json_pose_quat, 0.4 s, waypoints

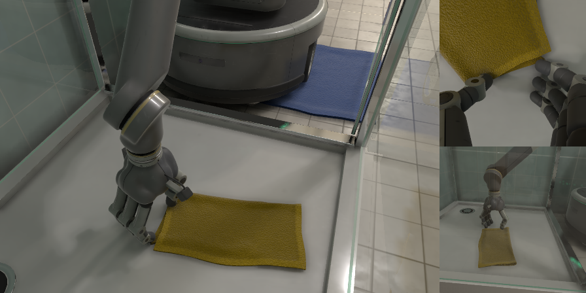R 737 71 67, -2 -5 -100, 94 -35 0, 65, tips 0 -45 175, 30 43 178, 0 43 178, -30 43 178. Camera 1102 353 668, -68 -25 -68, -34 94 -1
{"arm": {"position": [0.737, 0.071, 0.067], "rotation": [0.013, 0.821, 0.570, -0.022], "gripper": 0.065, "thumb": [0.000, -0.045, 0.175], "index": [0.030, 0.043, 0.178], "middle": [0.000, 0.043, 0.178], "ring": [-0.030, 0.043, 0.178]}}

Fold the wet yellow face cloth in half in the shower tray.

{"arm": {"position": [0.733, 0.070, 0.066], "rotation": [0.014, 0.810, 0.586, -0.023], "gripper": 0.081, "thumb": [0.000, -0.056, 0.175], "index": [0.030, 0.053, 0.178], "middle": [0.000, 0.049, 0.178], "ring": [-0.030, 0.049, 0.178]}}
